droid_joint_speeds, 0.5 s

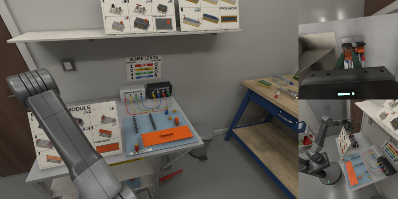R joints -26 59 45 0 76 -55, 703 241 137, 0 0 -100, 99 -16 0, 23. Torso joints 523. Base. Camera -85 -31 711, 75 -30 -58, -37 -93 0

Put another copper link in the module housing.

[-0.01, 0.07, 0.02, -0.01, -0.08, 0.01, 1.00, 0.000, 0.000, 0.000, 0.000]
